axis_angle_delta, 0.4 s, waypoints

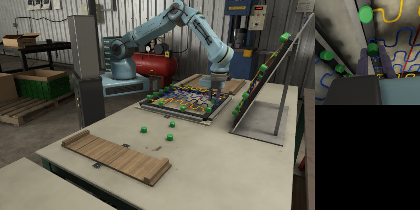R 274 -590 61, 0 0 -100, -51 86 0, 21. Base. Camera -365 -1263 375, 43 83 -36, 89 -46 0

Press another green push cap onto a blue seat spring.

position: 0.0 0.0 -1.1; gripper: 0.0
base: 0.0 0.0 0.0
